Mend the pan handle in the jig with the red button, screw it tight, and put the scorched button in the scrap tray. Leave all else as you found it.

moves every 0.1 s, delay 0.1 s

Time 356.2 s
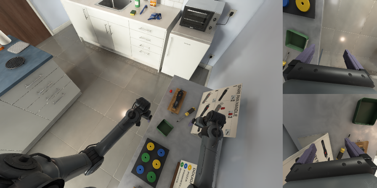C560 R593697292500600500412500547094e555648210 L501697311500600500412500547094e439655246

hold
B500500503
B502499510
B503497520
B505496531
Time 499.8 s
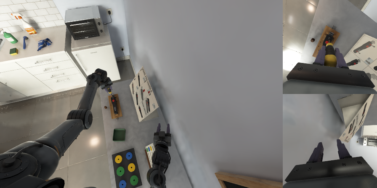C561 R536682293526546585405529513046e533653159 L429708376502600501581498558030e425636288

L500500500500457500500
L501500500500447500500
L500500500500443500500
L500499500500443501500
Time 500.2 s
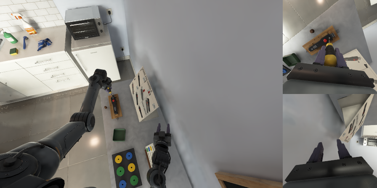C561 R536682293526545585405529513046e533653159 L429708376501600502515497599030e429638285

L500500500500443501500
L500500501500443500500
L500499500500443500500
L500499500500442500500e513492511
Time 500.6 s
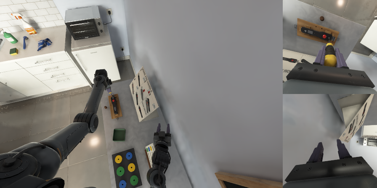C561 R536682293526545585405529513046e533653159 L429708376499600502443497582030e433638286

L500500500499442500500
L501500501499443500500
L499499500500443501500
L500500500500443501500
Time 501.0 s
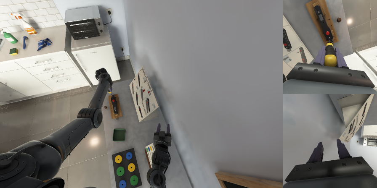C561 R536681293526545585405529513046e533653159 L429708376498600500400498497030e439632292

L500500500500443500500
L500499501500443500500
L500499500499442500500
L500499500500442500500
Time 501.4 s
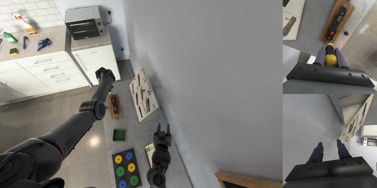C561 R536681293526545585405529513046e533653159 L429708376498600498430498429030e443623300

L500499500500443500500
L500500499500443500500
L500500501500443500500
L500500501500444500500
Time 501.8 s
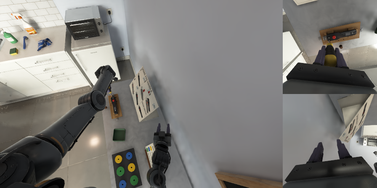C561 R536681293526545585405529513046e533653159 L430708376501600498521498402030e443616305

L500499500500452500500
L500500500500464500500
L500504500500480500500
L500507500500496500500
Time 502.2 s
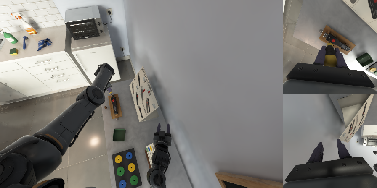C561 R536682293526545585405529513046e533653159 L430708376502600498568498427030e442614307

L500506500500513500500
L500504500500529500500
L500504499500544500500
L500503499500554500500
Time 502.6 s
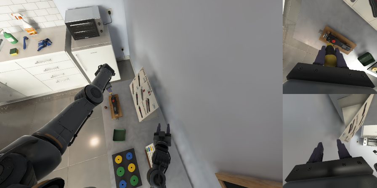C561 R536682293526545585405529513046e534653159 L429710376501600498546497411030e441614307

L500503499501558500500
L500503499501559500500
L500503499500559501500
L500503499500559501500e500522484
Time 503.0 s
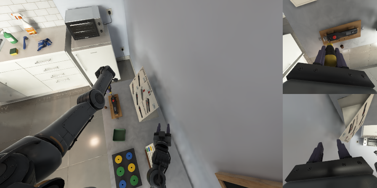C561 R536682293526545585405529513046e533653159 L429710376500600498463498407030e442620303

L500503499500560500500
L500503498500559501500
L500503498500559501500
L500503498500559501500
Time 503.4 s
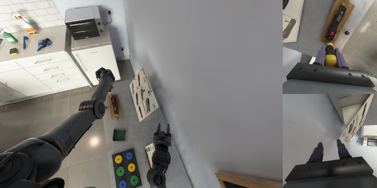C561 R536681293526545585405529513046e533653159 L430709377499600499402499480030e440629295

L499503498500559501500
L500503498501559501500
L499503499501559501500
L499503499501560502500
